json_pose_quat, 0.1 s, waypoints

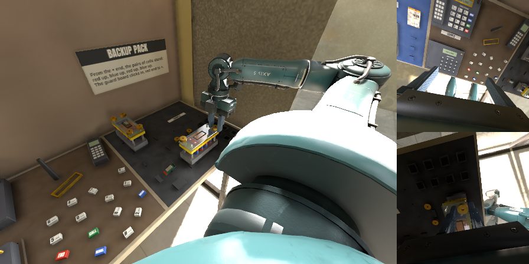R 303 -463 99, 0 0 -100, -100 8 0, 27. L 467 105 283, 0 0 -100, 0 -100 0, 110. Base. Head -53 39. Camera 81 -68 439, 47 -62 -63, -80 -61 0
{"right": {"position": [0.303, -0.463, 0.099], "rotation": [0.002, -0.679, 0.734, -0.002], "gripper": 0.027}, "left": {"position": [0.467, 0.105, 0.283], "rotation": [0.000, 1.000, 0.001, 0.000], "gripper": 0.110}, "base": [0.000, 0.000, 0.000], "head": [-0.921, 0.686]}

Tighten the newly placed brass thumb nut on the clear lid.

{"right": {"rotation": [0.002, -0.834, 0.551, -0.001]}}
